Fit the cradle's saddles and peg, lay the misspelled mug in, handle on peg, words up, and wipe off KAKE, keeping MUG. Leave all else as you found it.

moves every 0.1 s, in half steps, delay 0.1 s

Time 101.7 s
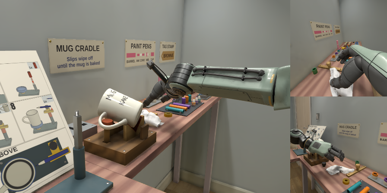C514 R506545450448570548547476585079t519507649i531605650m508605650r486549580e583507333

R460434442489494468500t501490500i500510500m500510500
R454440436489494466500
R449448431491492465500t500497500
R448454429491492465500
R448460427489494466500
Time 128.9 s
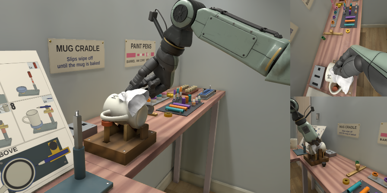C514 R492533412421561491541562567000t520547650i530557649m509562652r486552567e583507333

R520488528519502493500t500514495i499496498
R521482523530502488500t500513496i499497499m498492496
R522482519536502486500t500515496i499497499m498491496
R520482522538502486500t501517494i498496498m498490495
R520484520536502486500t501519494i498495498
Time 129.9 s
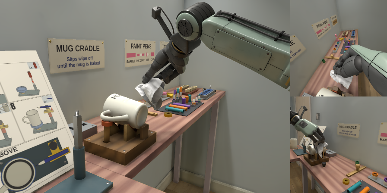C514 R504525425437570533551505586000t520548650i530556649m508563652r486551567e590509324

R506498507t502521492i498493497m499487493
Rt501515495i499496498m499490495
Rt500513496i499497499m499491496
R500498500502500499500
hold
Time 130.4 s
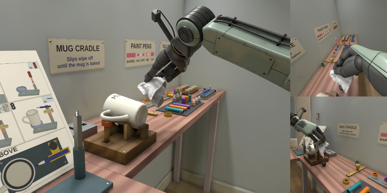C514 R505525426439570537551500586000t520548650i531557649m509563652r486552567e591509324

hold
hold
hold
hold
hold
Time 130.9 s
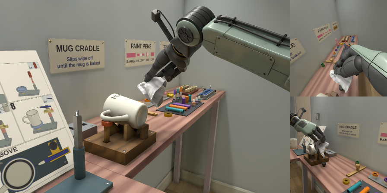C514 R505525426439570537551500586000t520548650i531557649m509563652r486552567e591509324

hold
hold
hold
hold
hold
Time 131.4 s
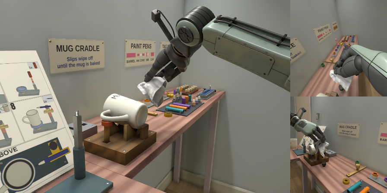C514 R505525426439570537551500586000t520548650i531557649m509563652r486552567e591509324

hold
R500502508500498500500
R500504523502494501500
R499510544504486501500
R497520559508478500500
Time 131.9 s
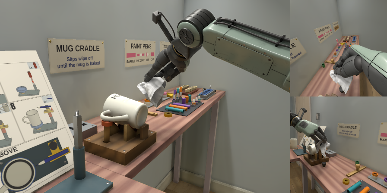C514 R505526431436569534546499589000t520548650i531557649m509563652r486551567e590509325

R498532569511472501500t500515495i498495498m498490495
R500546570511470501500t501517494i498494498m498489495
R502552562511472501500t501519493i498493497m498488494
R502558547511474501500t501521492i498492497m499488493
R501556535511478501500t502523491i497493497m499487493
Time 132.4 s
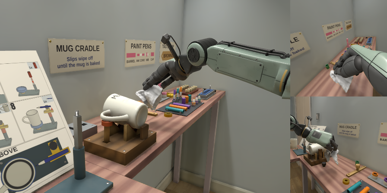C514 R503538447428566522521490597000t519547650i531555649m508562652r486551567e589508333

R502548522509482502500t502524491i497493497
R502544514506484500500m499486493
R501544512504486501500
R501542510504486501500
R503538510506488500500
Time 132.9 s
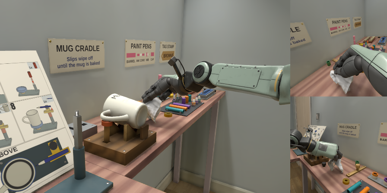C514 R503551452424564515506485599000t520548650i531556649m508562652r486551567e587506339

R502536506504488499500
R501536504504488499500
R499536504504490501500
R501540504504490501500
R501538504504490499500
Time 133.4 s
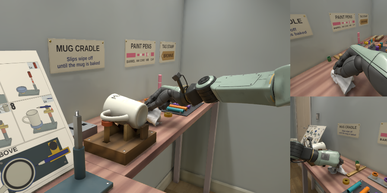C514 R503561453423563509496481598000t520548650i531556649m508562652r486551567e586504346

R501528502
R500514500
Rt502522492i497493497m499487493
Rt501515495i498496498m499490495
R500500500t501513496i499497499m499491496
